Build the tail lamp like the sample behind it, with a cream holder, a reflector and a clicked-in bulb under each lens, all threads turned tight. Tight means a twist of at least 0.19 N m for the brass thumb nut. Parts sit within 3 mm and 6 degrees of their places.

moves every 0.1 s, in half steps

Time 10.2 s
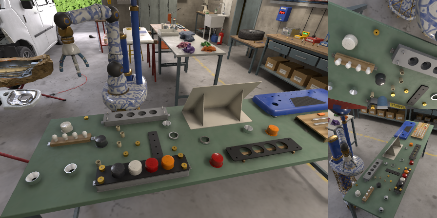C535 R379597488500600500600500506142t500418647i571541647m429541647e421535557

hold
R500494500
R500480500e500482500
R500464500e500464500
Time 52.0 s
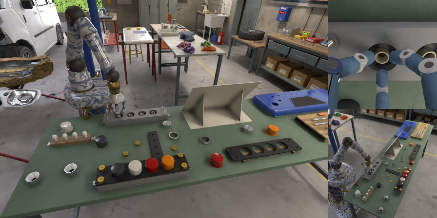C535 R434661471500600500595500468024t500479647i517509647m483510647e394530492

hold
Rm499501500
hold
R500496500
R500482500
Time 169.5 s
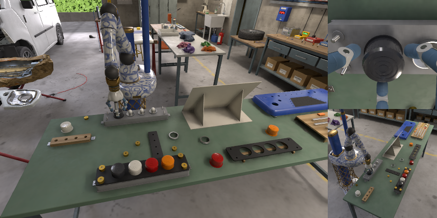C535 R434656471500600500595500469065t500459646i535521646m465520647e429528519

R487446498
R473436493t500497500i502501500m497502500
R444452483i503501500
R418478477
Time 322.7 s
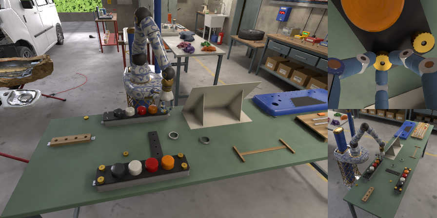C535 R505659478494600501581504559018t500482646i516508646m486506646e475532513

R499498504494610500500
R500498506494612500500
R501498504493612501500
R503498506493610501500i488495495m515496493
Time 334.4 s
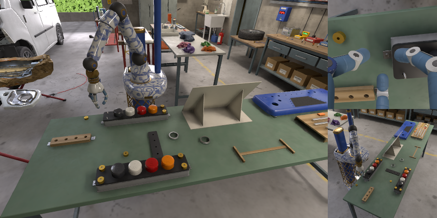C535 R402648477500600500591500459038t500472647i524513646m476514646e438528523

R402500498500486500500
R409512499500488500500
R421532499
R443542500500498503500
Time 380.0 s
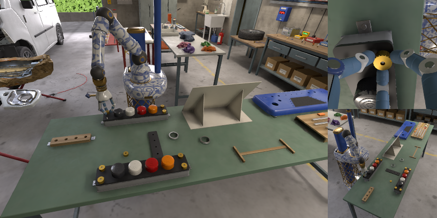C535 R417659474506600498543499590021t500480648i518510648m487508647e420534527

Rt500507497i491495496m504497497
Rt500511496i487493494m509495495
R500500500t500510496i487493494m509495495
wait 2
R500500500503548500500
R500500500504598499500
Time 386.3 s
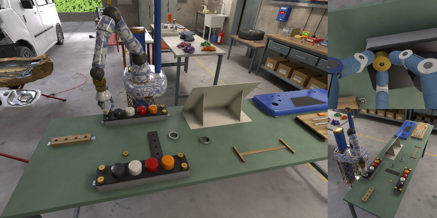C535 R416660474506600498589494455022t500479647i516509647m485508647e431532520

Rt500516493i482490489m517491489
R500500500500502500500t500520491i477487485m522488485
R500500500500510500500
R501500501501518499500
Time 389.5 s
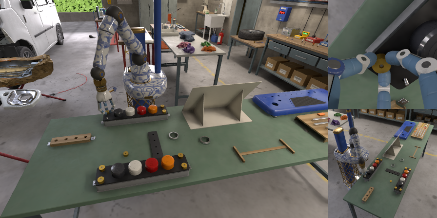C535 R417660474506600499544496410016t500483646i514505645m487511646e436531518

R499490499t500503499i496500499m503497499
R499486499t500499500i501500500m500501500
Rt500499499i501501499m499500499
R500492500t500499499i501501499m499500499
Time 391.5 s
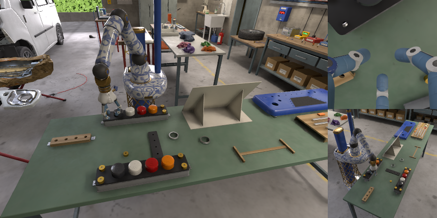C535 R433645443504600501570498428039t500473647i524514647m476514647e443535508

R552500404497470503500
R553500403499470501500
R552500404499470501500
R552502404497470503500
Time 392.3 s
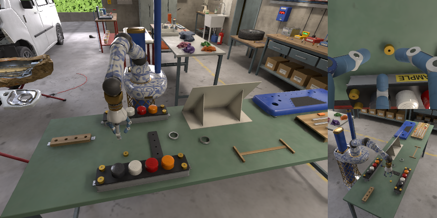C535 R452646407500600501593500465039t500473647i524514647m476514647e451560485

R526554452
R516554470
R504536490
R500516497
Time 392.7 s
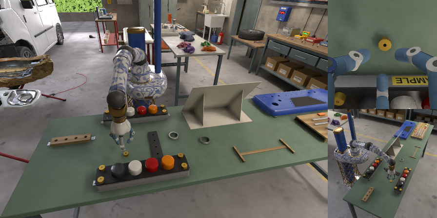C535 R455656401500600501594500467039t500473647i524514647m476514647e453573479

hold
R500500500
hold
R500504500
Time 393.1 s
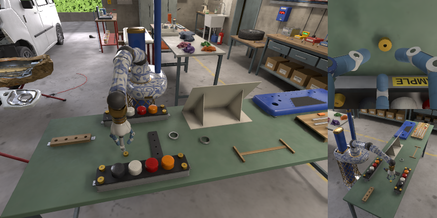C535 R455657401500600501594500467039t500473647i524514647m476514647e453573479

R501516501
R504528501
R506542503
R506548503
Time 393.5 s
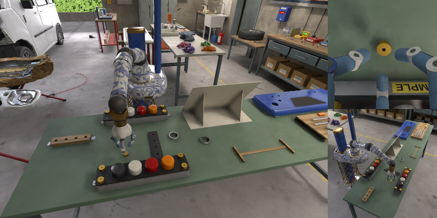C535 R456662401500600501594500467039t500473647i524514647m476514647e454575478

R504542501
R503534500
R500528500
R500524500
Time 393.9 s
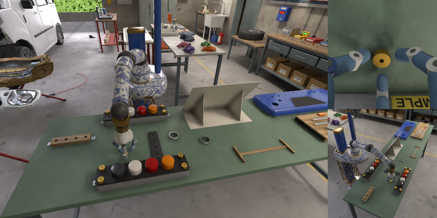C535 R457671401500600501594500467039t500473647i524514647m476514647e454579477

hold
R500502500
hold
hold
Rt500505500i496498500m504498500
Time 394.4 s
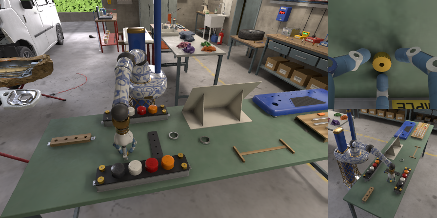C535 R457672401500600501594500467039t500473647i524514647m476514647e454580476

hold
Rt500505500i496497500m504497500
Rt500505500i496497500m504497500
Rt500505500i495497500m504497500
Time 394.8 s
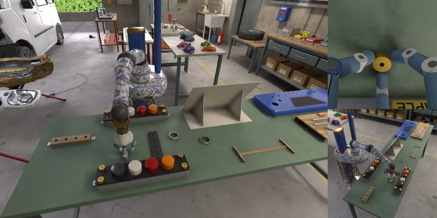C535 R457672401500600501594500467026t500480647i519511647m481511647e454580476

Rt500505500i495498500m504498500
Rt500505500i495498500m504498500
Rt500501500i499500500m505498500
Rt500503498i496497498m504498498
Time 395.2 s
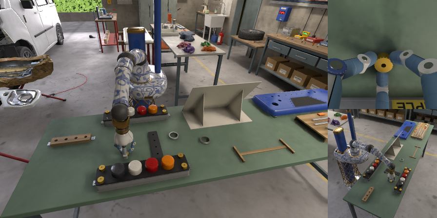C535 R457672401500600501594500467021t500483647i517510648m484509647e454580476

Rt500506497i492494496m508496496
Rt500507497i491494495
hold
hold
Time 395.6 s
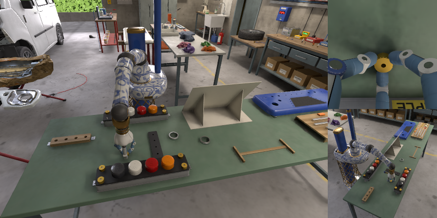C535 R457672401500600501594500467019t500484647i516509647m484509647e454580476

Rm507496496
Ri491495496
hold
Rt500507497
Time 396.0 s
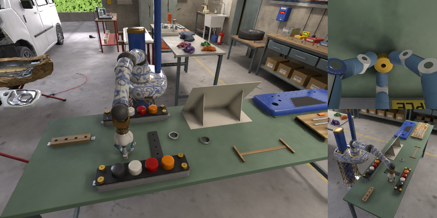C535 R457672401500600501594500467019t500484647i516509647m484509646e454580476

R500494500i490494495m508496496
R500480500
R499458501
R497434506
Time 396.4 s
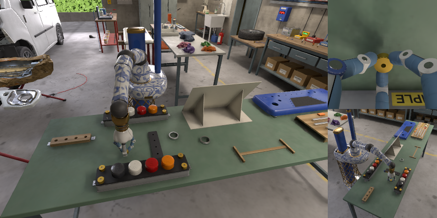C535 R456666401500600500594500467019t500484647i516509647m484509646e454577477

R491418514
R480414531
R470422544500496500500t500508497i489494495m509496496
R466444551500488500500t500509496i488493494m510495495
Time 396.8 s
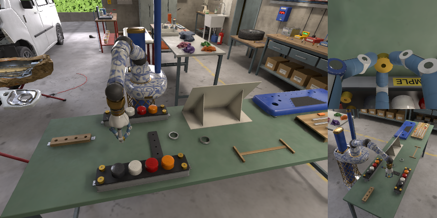C535 R452649408500600499595500469018t500484647i516509647m484509646e451562484

R470468549503480500500
R474486542503472500500t500508496
R473492541503466500500
R471496545500464500500
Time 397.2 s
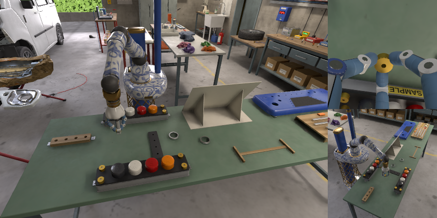C535 R446646417500600500600500490018t500484646i516510647m484509646e446552491

R466498554500466500500
R459498563501466501500
R453498572503466500500
R453500575501466499500
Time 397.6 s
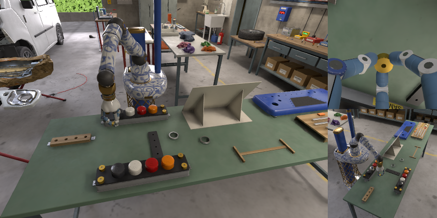C535 R437646431500600500599500515018t500484646i516510647m484509646e441543500

R451500573501466499500
R451500573501464501500
R453500575501466501500
R453498575503466500500
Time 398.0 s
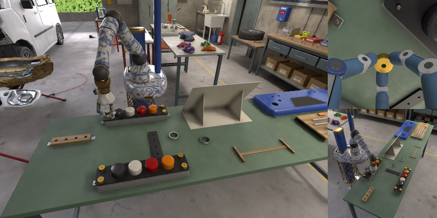C535 R427646447500600500592501540018t500484646i516510647m484509646e435536511

R456498569503466500500
R463500556501468499500
R473504544500476500500
R481514530501488501500
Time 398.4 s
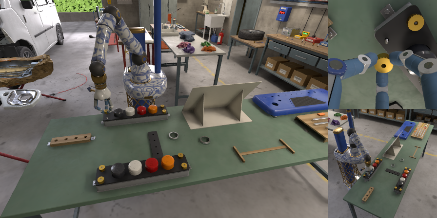C535 R420647458500600499582500558018t500484646i516509647m484509646e431532520

R489518517
R494512506i488492493m511496495
R499504501
hold
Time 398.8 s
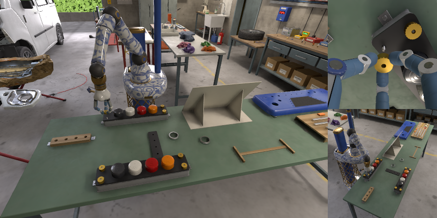C535 R419649460499600500581500558018t500484646i516509646m485509646e431532519

hold
R500508500
R499518501
R499524501
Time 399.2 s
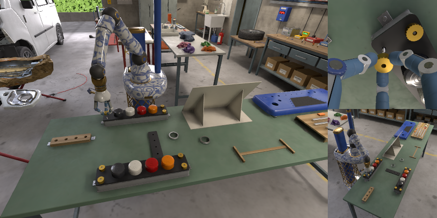C535 R419652460499600500581500558018t500484646i516509646m485509646e430533519

R499524501
R501520501
R500516500
R500510500
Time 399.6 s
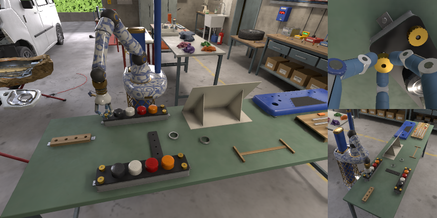C535 R419656460499600500582500558018t500484646i516509646m485509646e429535516

hold
hold
hold
R500500500
R500506500
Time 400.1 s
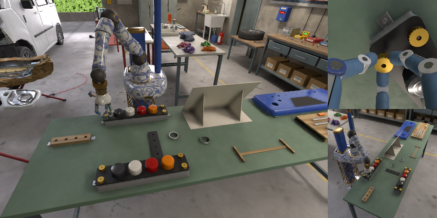C535 R419656460499600500582500558018t500484646i516509646m485509646e429535516

R500510500
R499512499
R500510500
R500510500
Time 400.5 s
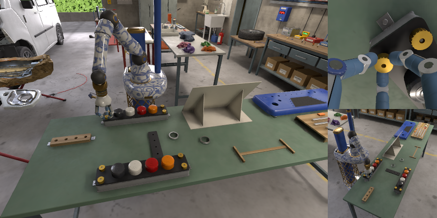C535 R419659460499600500582500558018t500484646i516509646m485509646e428536515

hold
R500498500
hold
R500500500
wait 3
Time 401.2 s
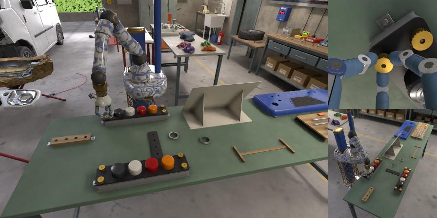C535 R419659460499600500582500558018t500484646i516509646m485509646e428537514

R500500500499546499500
R500500500499594499500t501509496i486491493m512494495
R500500500500616500500i485492492m512493494
R499500501499616501500t501510495
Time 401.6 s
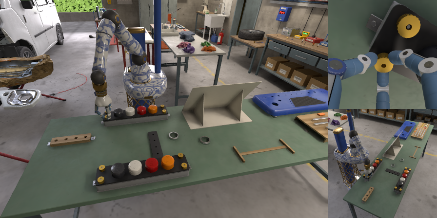C535 R419659460500600500600500507018t500484646i516508646m486509646e432536513

R499500501497616500500t501510495m511493494
R500498500497618500500t501510495
R500500500500616500500
R501500501500616500500
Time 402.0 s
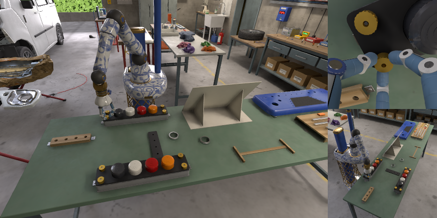C535 R419659460500600500571500429018t500484646i516508646m485509646e439535510

R501498501497616500500
R500498500497616500500
R500498500499616501500
R501498499500616500500
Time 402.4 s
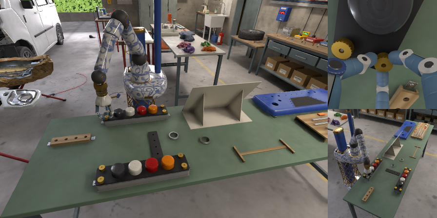C535 R419659461499600500493500400018t500484646i516508646m485509646e446535508

R501498499499616499500
R501498499497616500500
R501498499499618501500
R501498499499618501500t501511495i484494492
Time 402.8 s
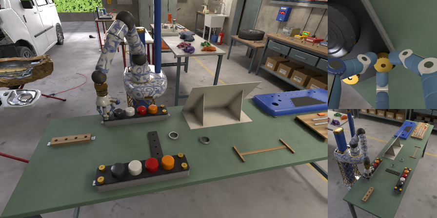C535 R419659461499600500420500440018t500484646i516508646m485509646e452536505

R501498499499616501500
R501498499497616500500
R501498499499616499500
R500498500499616499500
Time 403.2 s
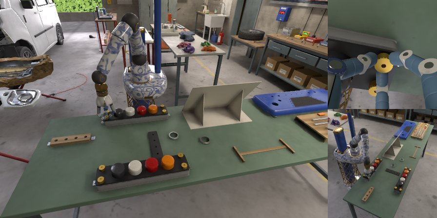C535 R420659460500600500402500521018t500484646i515510646m484509646e460539502

R500498500499616501500
R500498500499616501500
R501498499500616500500
R500496500500608500500t501507497i489494494m509495495e541522482
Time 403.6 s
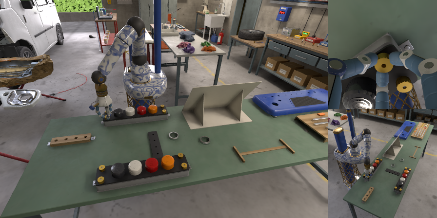C535 R419659460500600501452499588018t500484646i516510646m485509646e467542498

R500490500499568501500t500502499i496498498m503498498
R499484501500520500500t500499500i500501500m499500500
R497486503503460494500t500499500i500501500m499501500
R496494501506414489500t500498500i501501500m498501500
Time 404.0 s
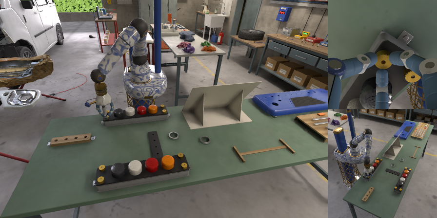C535 R419657460501600501468499595020t500483646i516510647m484509646e469543498

R497500500503392489500t500495500i503501500m497502500
R499500499499388493500
R501500501496388496500t500497500
R500500500494388497500
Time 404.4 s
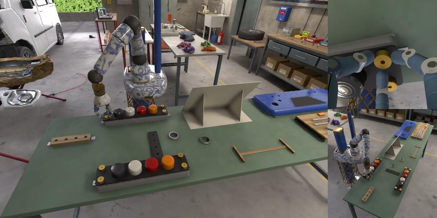C535 R419657460505600504410503543027t500479646i519511647m481511646e460540500

R499500501496390496500t500499500
R499500501496390496500
R500500500496390496500
R500500500496390496500
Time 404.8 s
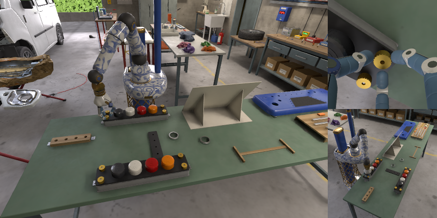C535 R419657460505600504407506463028t500478646i519511647m481511646e453538503

R500500500496390496500
R500500500496388496500
R500498500494388497500
R500498500496390496500
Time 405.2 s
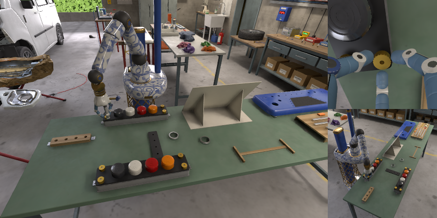C535 R419657460504600503464505407028t500478646i519511647m481511646e447536506

R499500501496390496500
R500500500496390496500
R500500500496390496500
R500500500496388496500
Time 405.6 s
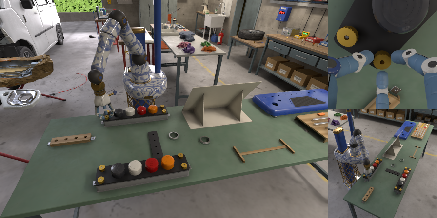C535 R419657460505600503543501409028t500478646i519511647m481511646e440536509

R499500501496388496500
R500500500496390496500
R500500500494390497500
R500500500494390497500
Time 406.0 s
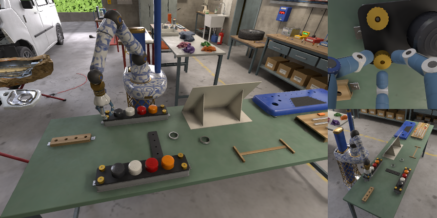C535 R419657460505600503595496469028t500478646i519511647m481511646e434536512

R500500500496388496500
R500500500496388496500e476506510
R499500501496390496500
R501500501496390496500
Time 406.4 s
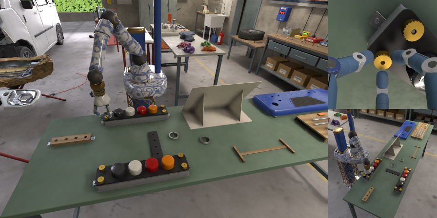C535 R419657460505600504587494548028t500478646i519511647m481511646e428537514

R500504500496390496500
R500508500496396496500t500502500i498498500m501499500
R500508500497434497500t500504500i496497500m503498500e467512510
R500506500t500504500e476510507
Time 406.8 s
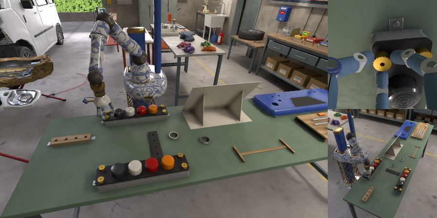C535 R419658460505600504536494593024t500480646i518510647m482510646e421539516

Rt500504500i495498500m503498500
R500500500500500500500t500499500i495498500m500501500
Rt500503499i495497498m504498498
Rt500507497i491495495m509495496
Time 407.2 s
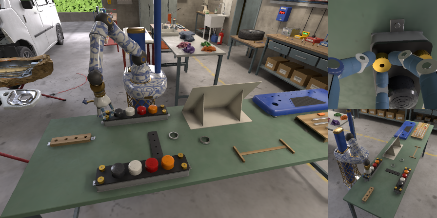C535 R419659460505600504535494594020t500482646i515509647m483510646e420540516

R500500500500508500500t500508497i491495494m510494495
R500500500501550501500
R500500500503594503500t500506497
R500498500504614504500t500507497i491494495
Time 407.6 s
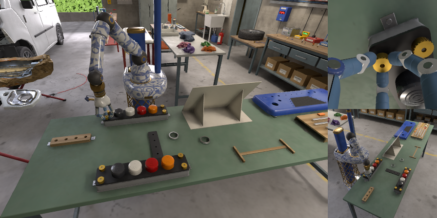C535 R419659460506600503572494569019t500483646i515508646m484510646e423539515

R500498500504618504500i489494494m510493495
R500498500506620506500t500509496i487493493m511492494
R500498500507620504500i486493493m512492494
R500498500506620503500
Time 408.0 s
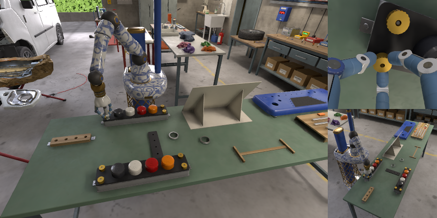C535 R419659460505600503599495488019t500483646i515508646m485509646e430537512

R500498500504618504500m511492494
R500498500504618504500
R500498500506618503500
R500498500506620503500
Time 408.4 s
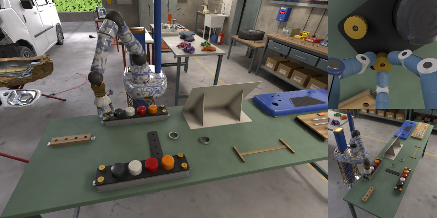C535 R419659460505600503555499416019t500482646i515508647m485509645e437536510

R500498500507620504500
R500498500507618504500
R500498500504618504500
R500498500504620504500
